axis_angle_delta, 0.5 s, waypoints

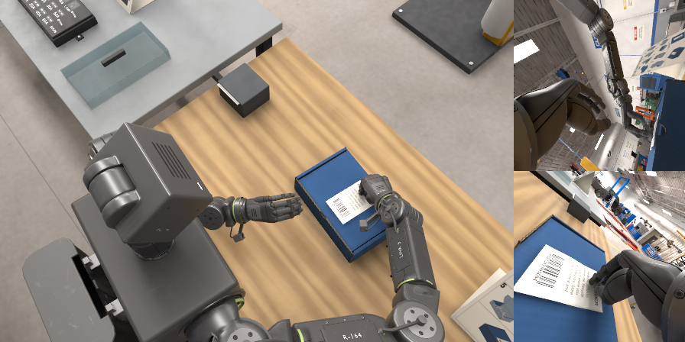R 553 -13 892, 7 20 -98, 31 93 21, 0, tips 12 39 99, 21 42 106, 3 38 103, -10 42 102, -23 44 92. L 360 34 965, 95 -21 -23, -4 63 -78, 18, tips 13 -24 104, 18 -55 105, 3 -55 105, -10 -55 102, -23 -57 92. Base. Camera 89 -294 2034, 21 39 -90, 84 -54 -4

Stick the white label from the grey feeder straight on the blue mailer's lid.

right position: -3.7 -0.2 0.6; rotation: -0.05 0.93 -0.35 0.7; thumb: -0.5 -0.3 0.1; index: 0.0 0.0 0.0; middle: 0.0 0.3 0.2; ring: 0.0 0.1 0.0; little: 0.0 0.0 0.0
left position: 0.0 0.1 0.0; rotation: 0.68 0.28 -0.67 0.2; thumb: 0.0 0.0 0.0; index: 0.0 -0.1 0.0; middle: 0.0 -0.1 0.0; ring: 0.0 0.0 -0.1; little: 0.0 0.0 0.0
base: 0.0 0.0 0.0
